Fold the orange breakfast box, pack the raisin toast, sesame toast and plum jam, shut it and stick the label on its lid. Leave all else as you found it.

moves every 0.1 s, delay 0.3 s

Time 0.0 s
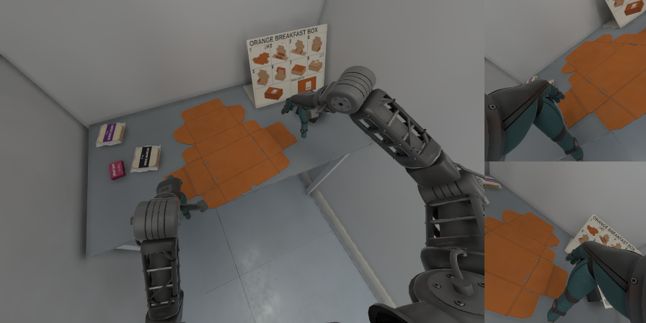C560 R543611351500600501459499591096t515488623i521606624m504606625r487607622e624599283 L452636292500600500541499409096t515512623i521394624m504394625r487393622e451647204

hold
B500500494
B499500479
B498500460
B498500445
B498500440
B498500444
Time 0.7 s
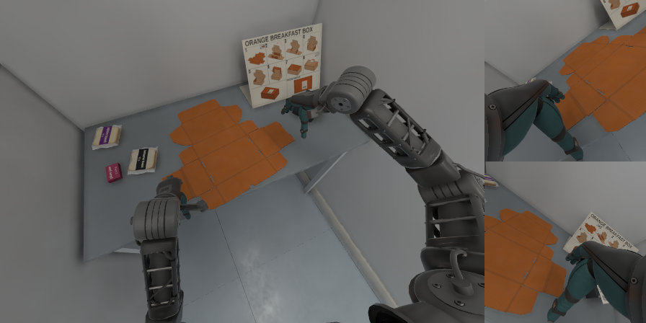C560 R543611351500600501459499591096t515488623i521606624m504606625r487607622e624599283 L452636292500600500541499409096t515512623i521394624m504394625r487393622e452647204

B498500458
B499500478
hold
hold
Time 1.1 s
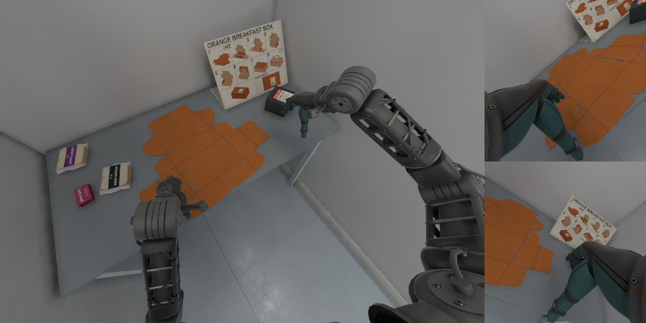C560 R543611351500600501459499591096t515488623i521606624m504606625r487607622e624599283 L452636292500600499541499409096t515512623i521394624m504394625r487393622e451647204

hold
hold
hold
hold
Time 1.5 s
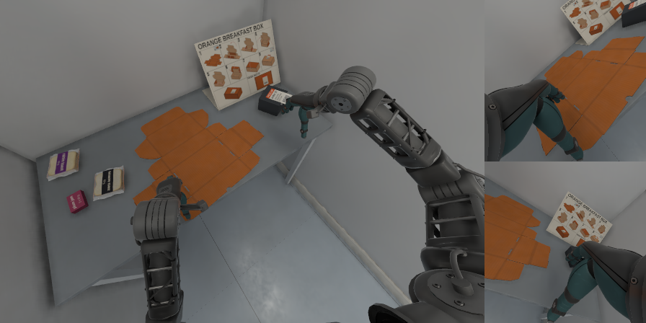C560 R543611351500600501459499591096t515488623i521606624m504606625r487607622e624599283 L452636292500600500541499409096t515512623i521394624m504394625r487393622e451647204

R483509511499497499500t500503501i500497501m500496500r500497500 L486501507499498500500t500497501i500503501m500504500r500504500e483497507
R466517522498494498500t500512501i500488501m500488500r500488500 L473502514498496499500t500489501i500512501m500512500r500512500e466492513
R453522529498492498500m500488500r500488500 L462501519497494500500t500488501m500512500r500512500e456488516
R453521530499492498500t500512500i500489500m500488500r500489500 L462500519497494499500t500488500i500511500m500512500r500512500e456486514
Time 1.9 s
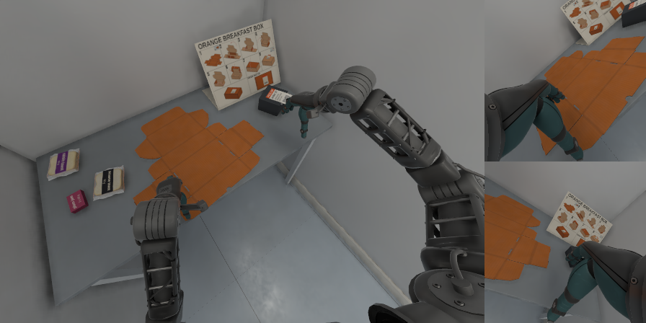C560 R542612352500600500458500591096t515488623i521605624m504605625r487606622e621600285 L451636293501600499542499409096t515512623i521395624m504395625r487394622e449647205

R457523529499493498500t500511500i500490500m500488500r500488500 L466502517497495499500t500489500i500510500m500512500r500512500e458484512
R458523528499493498500t500506500i500497500m500498500r500493500 L467502516498495499500t500495500i500503500m500502500r500506500e459483510
R456522528498492498500t501521499i500488500m500494499r500494500 L465501517498495499500t501480499i500512499m500506499r500505500e465482510
R456522529498492498500t500505500i500498500m500498500r500498500 L464501517498494499500t500495500i500502500m500502500e477485511
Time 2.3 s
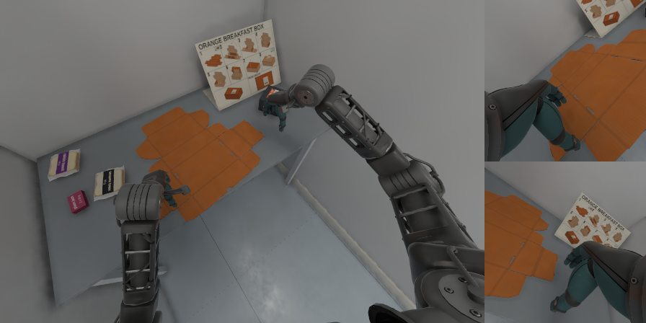C560 R524621364504600497449504586070t515504624i521590626m504590625r488590622e602607295 L437637300502600495548495413071t515496624i521410626m504411625r488410622e432642211

R457522529499492498500t501519498i500489499m500491499 L465502518497494499500t501480498i500511500m500509500
R458523528499493498500t499492500i500502499m500499500 L467504517497495500500t499507500i500498500m500501500
R458524528499493498500i500503500 L468507516498495500500
R459526527499493498500 L470512515498495500500i500495500
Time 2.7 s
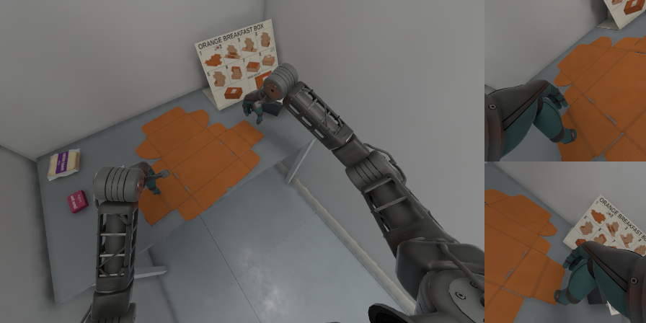C560 R506630376507600495440509579050t515517624i521582626m504584625r488585622e583607302 L423638307503600491555491417051t516483624i521418626m504416625r488415622e422635215

R470535520499495499500i500502500 L479523510
R483542512500497499500 L490529505
R495533504 L499524500
R499515500
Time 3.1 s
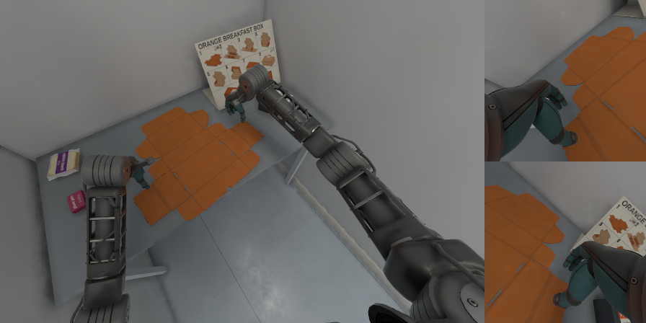C560 R491640386511599493433512573060t514510624i521585625m504584625r488585622e562603305 L412643313504599488560488421059t515490624i521416625m504416625r488415622e420633218

hold
hold
hold
R501503500 L500503499
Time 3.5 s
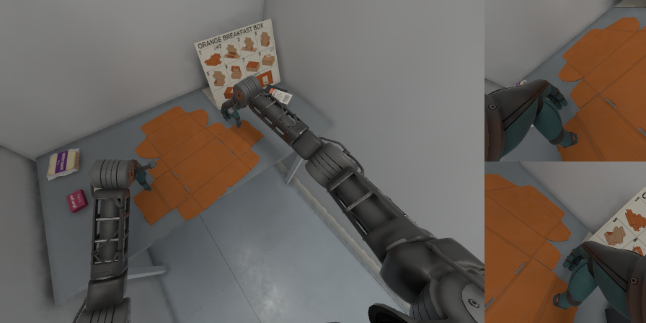C560 R489648387511599494432512573060t514509624i521584625m504584625r488585622e559604305 L411649313504599488560488421060t515491624i521416626m504416625r488415622e420634216

R501509500e501508500 L500509499e499509500
R500516500e501516500 L500516500e499516500
R500520499e501521500 L500519500e499520501
R500514500e500515500 L500513500e500515501
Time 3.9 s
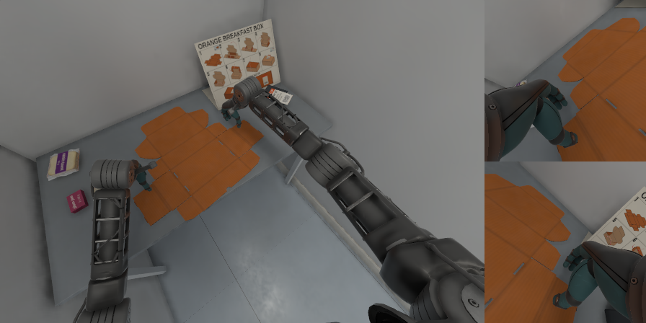C560 R489649387511599494432512573060t514509624i521584625m504584625r488585622e559604305 L411649313504599488560488421060t515491624i521416626m504416625r488415622e420634216

Le500507501
R500500501
hold
hold
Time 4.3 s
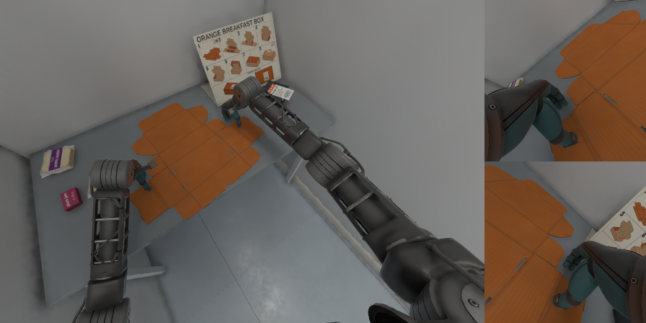C560 R489648387511599494432512573060t514509624i521584625m504584625r488585622e559604305 L411648313504599488560488421060t515491624i521416626m504416625r488415622e420634216

hold
L500501500
R500502500 L500502500
R500504500 L500504500
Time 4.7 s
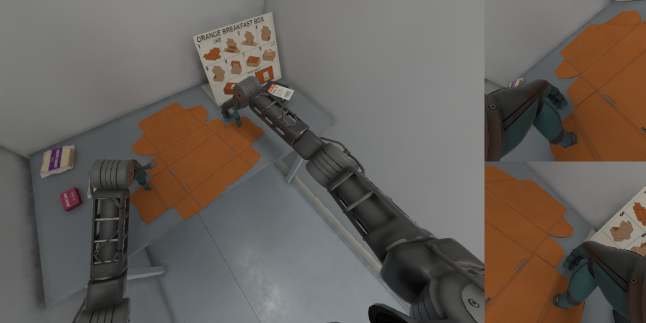C560 R489649387511599494432512573060t514509624i521584625m504584625r488585622e559604305 L411649313504599488560488421060t515491624i521416626m504416625r488415622e420634216

R501506500 L500506500
R501506500 L500506500
R500506500 L501506500500499500500
R500505500 L501505500
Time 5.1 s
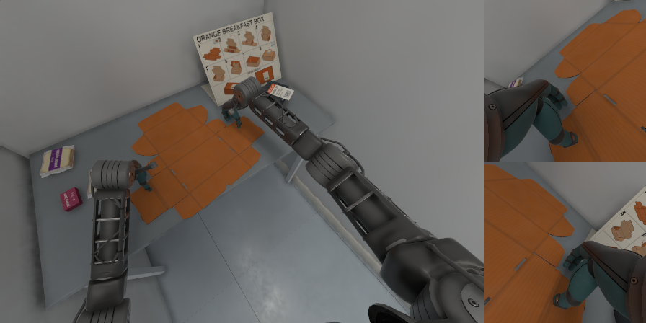C560 R489650387511599494432512573060t514509624i521584625m504584625r488585622e559604305 L411650313504599488560488421060t515491624i521416626m504416625r488415622e420634216

R500505500 L501506500
R501506501 L500506500
R500506500 L500506500
R500506500 L500506500
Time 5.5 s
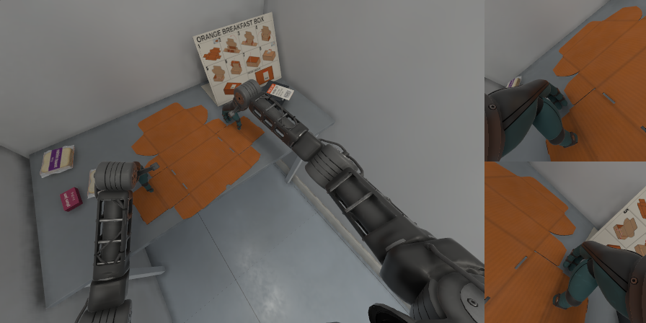C560 R489652387511599494432512573060t514509624i521584625m504584625r488585622e559605304 L411652313504599488560488421060t515491624i521416626m504416625r488415622e421635215

R500505500 L500506500
R501506500 L500506500
R500500499 L500498500
hold
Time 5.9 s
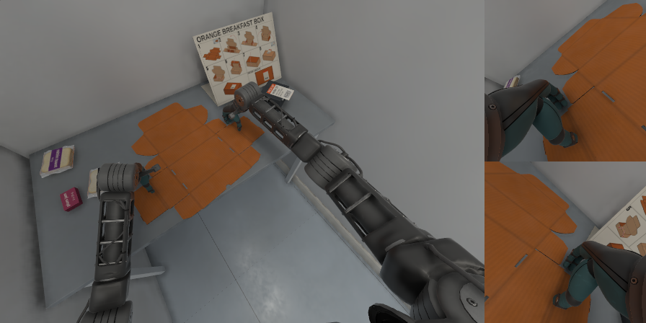C560 R489654387511599494432512573059t514509624i521583625m504584625r488585622e558605304 L411655313504599488560488421060t515491624i521416626m504416625r488415622e421636214

Ri500502501
R500500500
hold
Ri500501500
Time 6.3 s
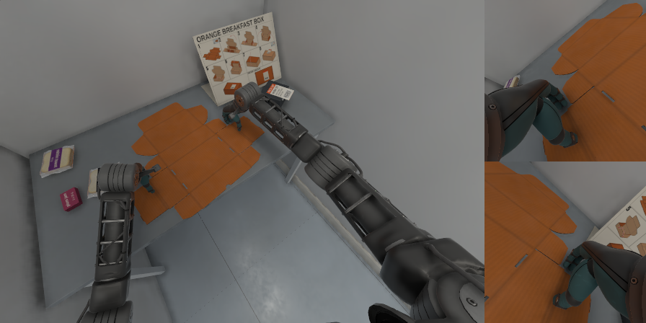C560 R489654387511599494432512573060t514509624i521584626m504584625r488585622e558605304 L411654313504599488560488421060t515491624i521416626m504416625r488415622e421635215

L500501499
L500503499
L500505500500500499500
L500506500
L500506500
R500500500 L500500500
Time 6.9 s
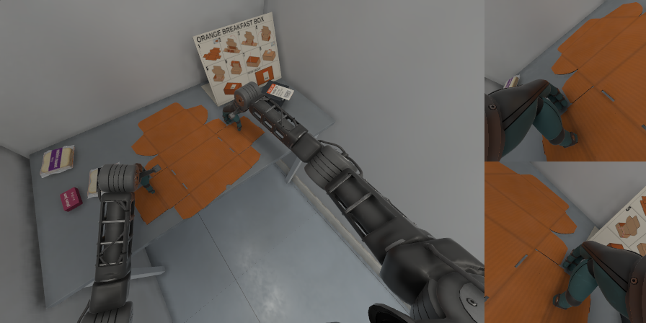C560 R489654387511599494432512573060t514509624i521584626m504584625r488585622e558605304 L411655313505599488560488421060t515491624i521416626m504416625r488415622e421636214

Ri500501499
hold
hold
hold
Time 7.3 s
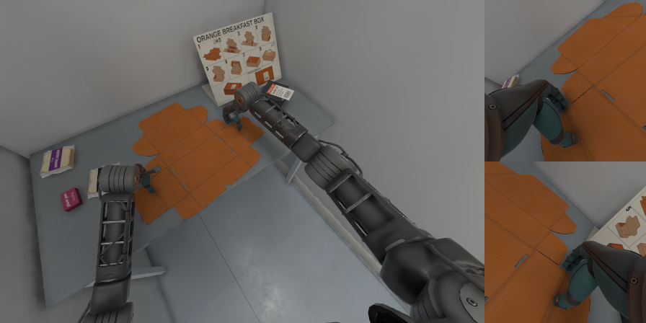C560 R490654387511599494432512573060t514509624i521584625m504584625r488585622e558605304 L411656313505599489560488421060t515491624i521416626m504416625r488415622e422636214

hold
L500500499
R500501500 L500499499
R501503500 L501498499500500501500
R504504498500501500500 L502498500
R508504494500503500500i500500501 L503500499
R514503488500505500500i500499501 L505501499500501500500
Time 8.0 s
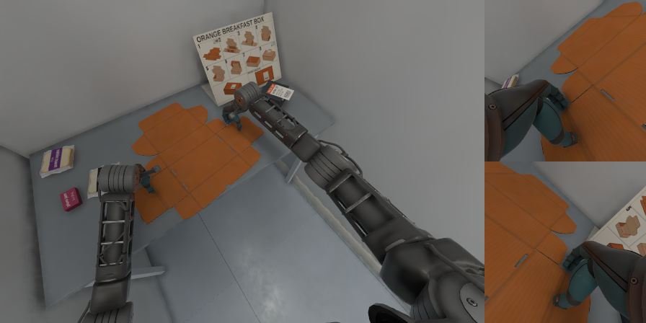C560 R489654387511599494432512573060t514509624i521585625m504584625r488585622e558605304 L412655313505599488560488421060t515491624i521416626m504416625r488415622e422636214

R519503482499506500500 L506502500
R522504480499506499500 L505503502
R521504481499506499500i500497500 L504503503499501500500
R517504485499505499500i500496500 L502502503499502500500
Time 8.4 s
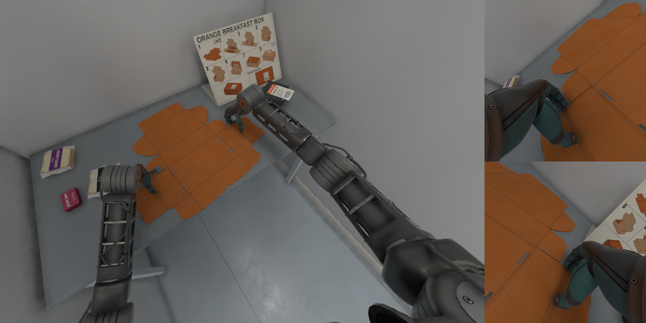C560 R494654383509599494436511576061t514509624i521586625m504584625r488585622e566610302 L413655313504599488560488421060t515491624i521416626m504416625r488415622e422636214

R513504489 L502503502500503500500
R508503493i499496500
hold
Li501498500
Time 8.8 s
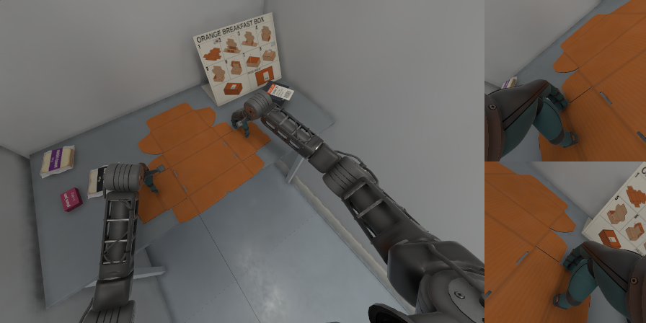C560 R500654378509599493441511580061t514509624i521585625m504584625r488585622e575614299 L414656314504599488558488419059t515491624i521417625m504416625r488415622e422636215

hold
Ri500497500
Li501498500 B497499500
Ri500497501 Li501498500 B487497500
B471495500
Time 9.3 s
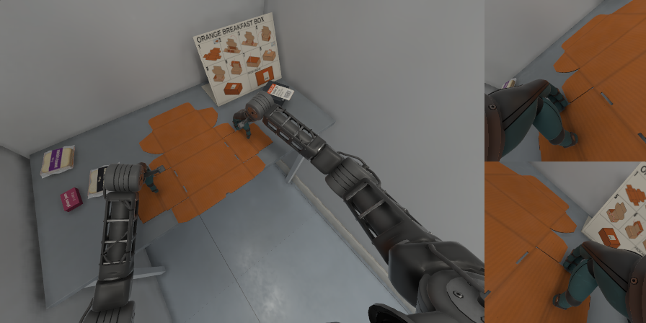C560 R500654377509599493441511580060t514509624i521584625m504584625r488585622e576614299 L414656315503599489558489419060t515491624i521416625m504416625r488415622e422636215

B456492500
Ri500499500 B450490501
B453491501
Li500503500 B465494500
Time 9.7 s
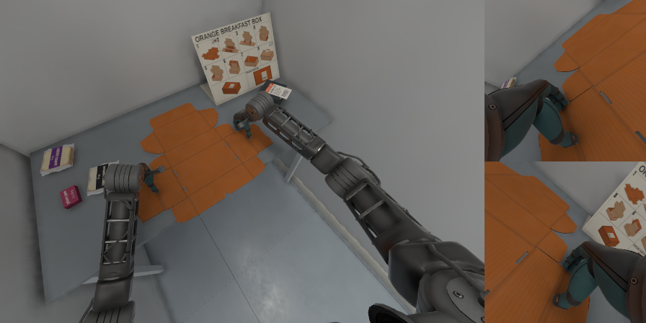C560 R500654378509599493441511580059t514509624i521583626m504584625r488585622e576614299 L414656315503599489557489419061t515491624i522414625m504416625r488415622e423636214

Li500505500 B482497500
Ri501498499
Li499506501
hold
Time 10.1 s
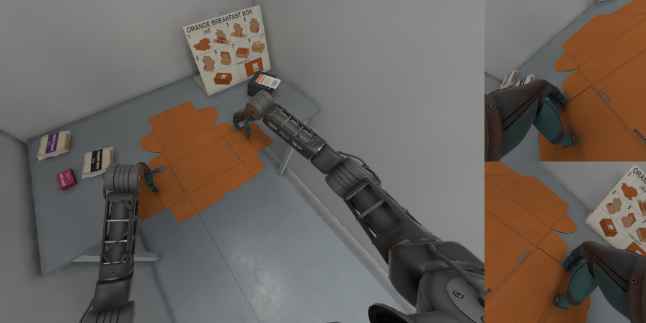C560 R500654377509599493441511580060t514509624i520585626m504584625r488585622e575614300 L414656314503599489558489419062t515491624i522412625m504416625r488415622e422636215

hold
hold
Ri500503501
hold
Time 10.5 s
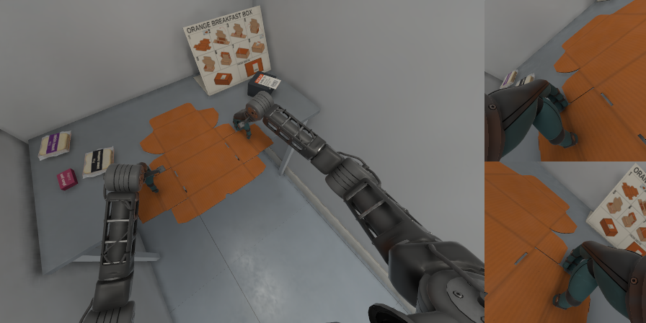C560 R501654377509599493441511580059t514509624i521581625m504584625r488585622e576614299 L414656315503599489557489419059t515491624i521417626m504416625r488415622e422636215

Ri500504501 Li500499500
hold
Ri501505500
R498493495500499500500t501495500i501511500m500505500r500505500 L498493498501500498500t500510500i500488499m500489500r500489500
R494477487500498501500i501513499 L493478495504500494500t500517500i500479499m500483500r500485500
R487470476501497502500i500507499 L487464494507500489500i500483499m500485500r500487500
R479480463502495503500i499499500 L484459495509499486500i500492500r500492500
R474496452502493504500 L484464499510498484500i500500501
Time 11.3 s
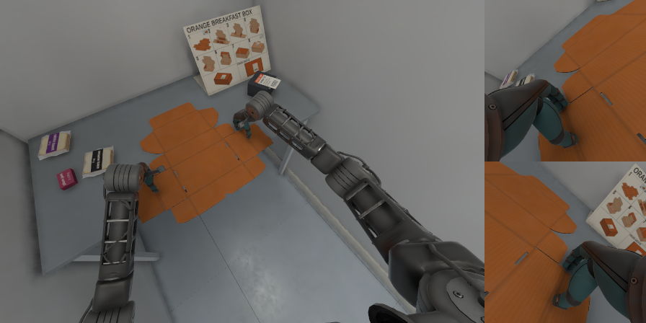C560 R500652376509599493441511580066t515507624i522589626m504587625r488587622e576614299 L414654314505599490557489419071t515496625i521410626m504410625r488409622e422636214

R473503446502492504500 L485473504510497483500
R473503446502492504500i500498500 L486483510510496481500
R473502449502493504500i500499500 L486490516510495481500
R476506457502494504500 L486496518510494481500e495496503
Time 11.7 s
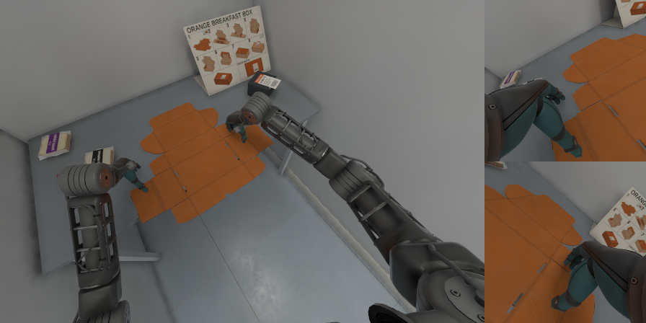C560 R492646361505600496434506575070t515504624i521590625m504589625r488590622e580618296 L409639314525597503556488418095t514508624i521397625m504399625r487398622e420635215

R484515470501496503500 L486499519510494481500e493495502
R493520484502498502500 L486500519510494481500e494495502
R498519494504499503500 L488501521510494481500e495495503
R502512498508500506500 L489501521509494481500e497496504
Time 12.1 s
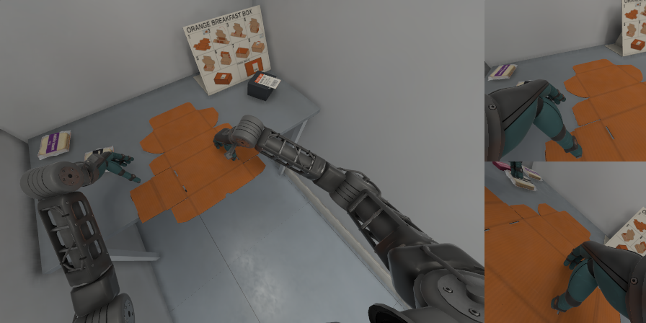C560 R481648342500600500428500569070t515504624i521589625m504589625r488590622e580624291 L404635321549586518558484420094t515508624i521400626m504398625r487398622e419633217

R504506497513500509500 L487501520509494481500e500496507
R504500495516500512500 L488501519510494481500e498496506
R505501494518500512500t500501500 L488502519510494481500e498495505
R504501494518500513500 L488502519510494481500e498494507
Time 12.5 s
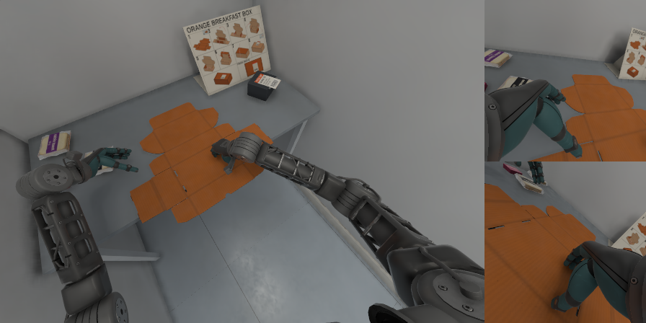C560 R480654339494599508427490568070t515504624i521589625m504589625r488590622e586627286 L399634329567567532559478423094t515508624i521400626m504398625r487398622e418631219

R504502495518500513500 L489501520510494481500e498493508
R504502496515500511500 L498501523508495485500e497494507
R502502498509500506500t500501501 L517501526504496492500e499496506
Rt500501501 L535500529e501496506
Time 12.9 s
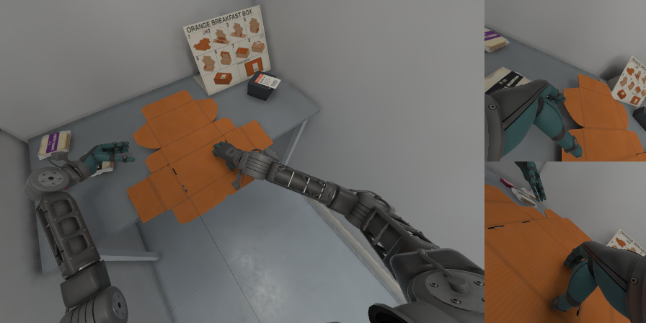C560 R481653338478592531431462562070t515504624i521589625m504589625r488590622e595632276 L395634338579541545559472424094t515508624i521400626m504398625r487398622e417628222

L543499531e502495508
L540500528e502494510
Rt500501500 L534500524e501493510
L524500516e498493507
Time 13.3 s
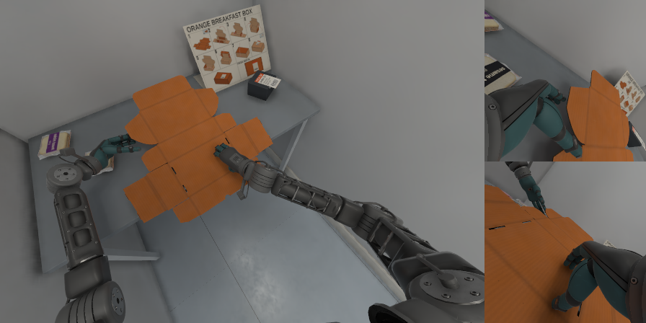C560 R481653337471587541434451557070t515504625i521589625m504589625r488590622e596634272 L403634349581530551559470425094t515508624i521400626m504398625r487398622e417626225

L512501508e498496503
hold
L500500500
Rt500501499
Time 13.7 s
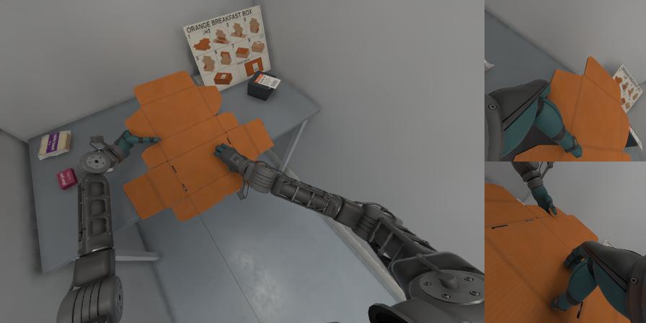C560 R481653337471587541434451557070t515504625i521589625m504589625r488590622e596634272 L416634357581530551559470425094t515508624i521400626m504398625r487398622e417624228

L501499500
L504492495
R500500500499500500500 L508484489500501500500
R499500502495500497500 L512477482500502503500
R497501504489500492500m500500501 L515474478501503507500
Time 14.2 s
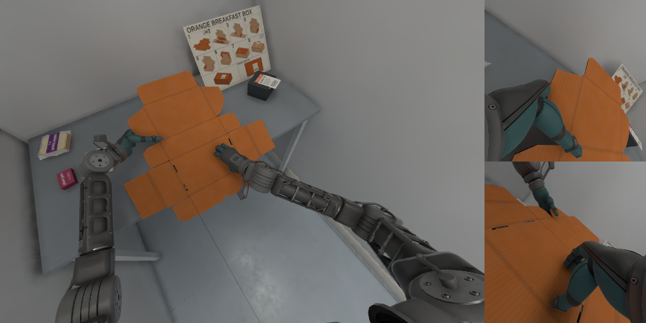C560 R481653337471587541434451557069t515505624i521589625m504589625r488590622e596634272 L416634357581530551559470425094t515508624i521400626m504398625r487398622e417624227

R496501506485500489500t500499501 L518473474502505512500i500497499
R496503506483500488500m500502501 L520474470503507517500
R497505505483500488500 L521479466506509521500
R497507505483500487500i500502500m500504501 L521486464508511523500i501498499
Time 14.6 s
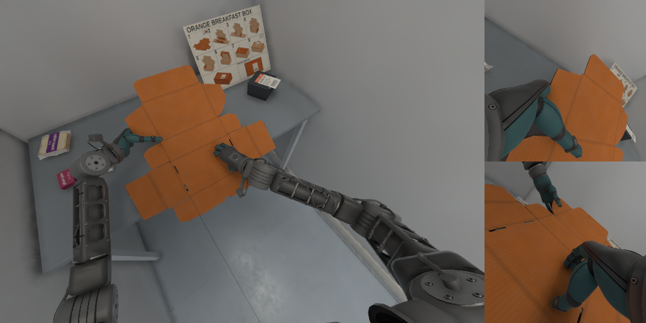C560 R481653338476592533432461561068t515505624i521588625m504588625r488590622e593631278 L421625350580535549558474423094t515508624i521400626m504398625r487398622e414627220

R497509503482500486500 L521492464510513524500
R497511502482500486500m500504502 L520495464511513524500i501498498
R498509501487500490500 L517497469510512521500i501497498
R500506500m500504501 L514498475507509516500i501496497
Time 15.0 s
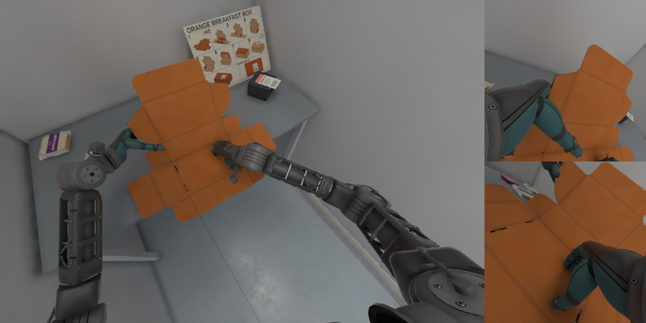C560 R480653339491599512427485567069t515504625i521589625m504588625r488590622e585626287 L429618336573553543552497415094t515508624i520399626m504398625r487398622e408630209

L507499490503504507500i501495497
Rm500506501 L499501504499499497500i501495497
L489502520494494487500
Rm499505501 L484502530491490480500i501499500
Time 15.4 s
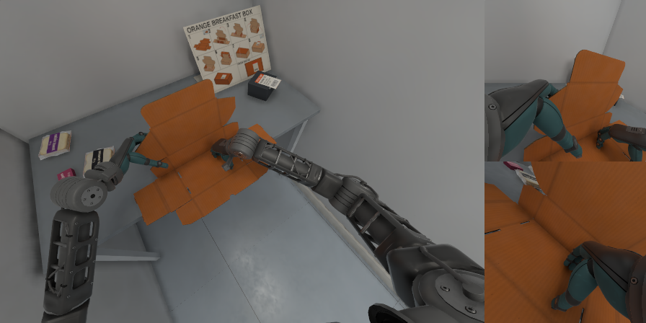C560 R480654339501600499427502568069t515504625i521590625m504587625r488590622e580625290 L435617324563566541538520410095t515508624i521397625m504398625r487398622e405630201

L482503535490488477500i500502501
Rm499506501 L482505534490487477500i500503502
L483510530491489480500i500504502
L485515526494492484500
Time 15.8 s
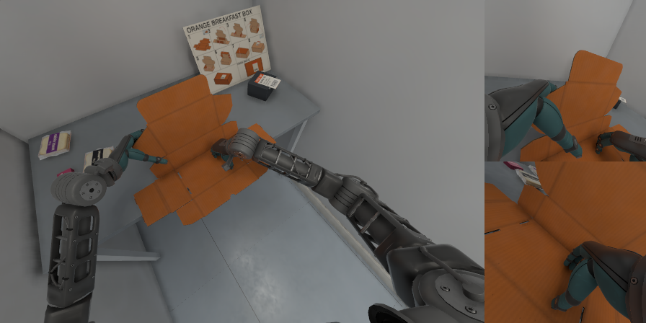C560 R480654339501600499427502568070t515504625i521590625m504588625r488590622e580625290 L431618333571557542548504412096t515508624i522393623m504398625r487398622e409630210

Rm499507501 L487519523496494486500i500504501
L489521521497495487500i499503501
L491522520498496488500i499503501
Rm500507501 L492522518498496488500i499502501
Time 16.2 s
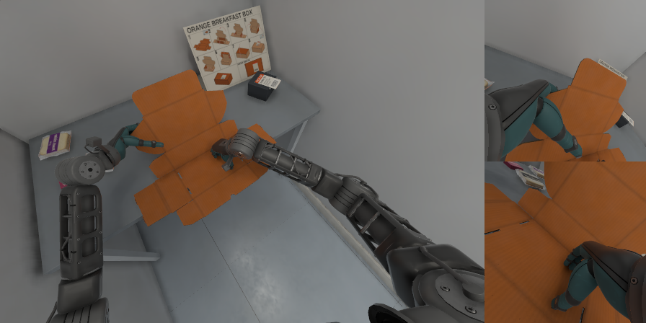C560 R480655339501600499427502568070t515504625i521590625m504588625r488590622e580625290 L424620345578543546557482420095t515508624i522396624m504398625r487398622e413628219

L496517512499497491500
Rm501507501
hold
Li500502501
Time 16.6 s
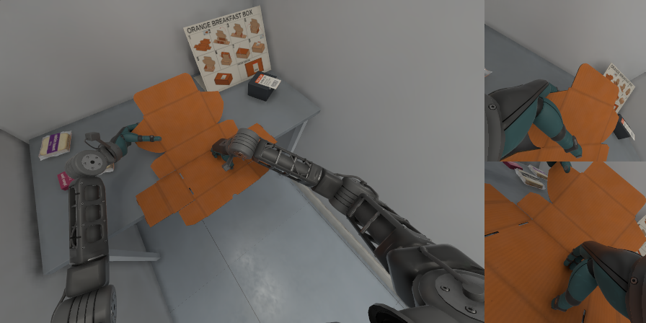C560 R480654340501600499427502568070t515504625i521590625m503589625r488590622e580625290 L418626353581532549558471424095t515508624i521398625m504398625r487398622e415626224

Rm501506501
R499505498 L503504500
R497505499m501505501 L501504503
R494505500499501499500 L498503506500501499500
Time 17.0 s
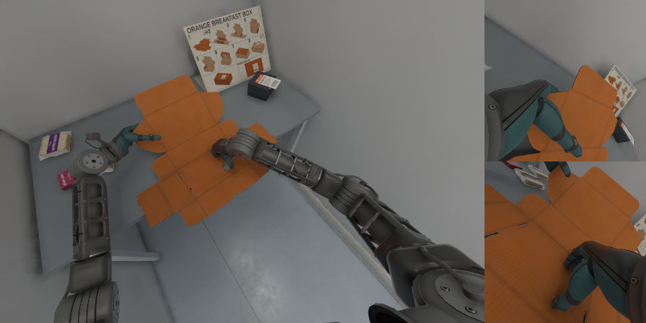C560 R480654340501600499427501568071t515504625i521590625m503590625r488590622e580625290 L418627353581531550558470424095t515508624i521398625m504398625r487398622e416626224

R489505501498502499500 L494502509500503500500
R487505502498502499500m501505501 L491501510500503500500
R489505502499502499500 L491500508500502500500
R493505501m502505501 L494500505
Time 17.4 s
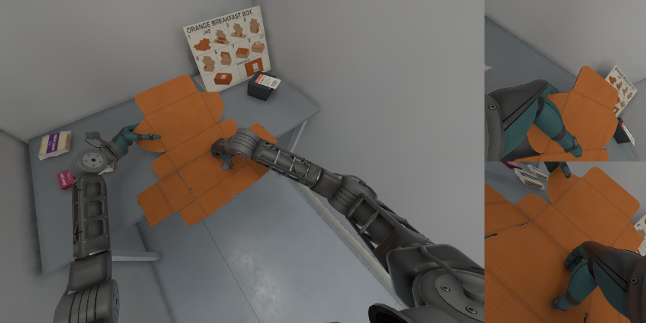C560 R479654340501600499428501569071t515504625i521590625m504590625r488590622e577625290 L417628355582530549557470424094t515508624i521399626m504398625r487398622e415623227

R497505499 L498501501500501500500
Li500499500
Rm501506501
hold
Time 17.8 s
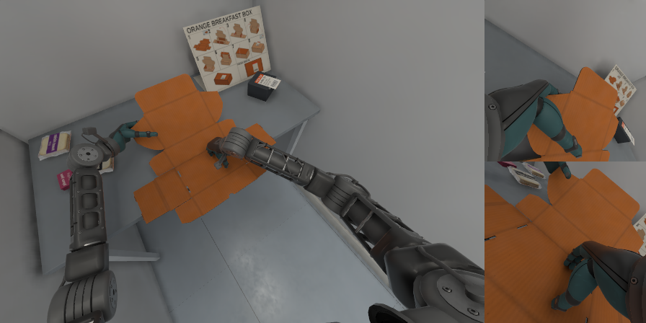C560 R475654342501600499430502571070t515504625i521590625m504589625r488590622e574625291 L414628358583530547555470422094t515508624i521400626m504398625r487398622e415620231

R499505498498500499500m500506501
Li500498499
L499501500
hold
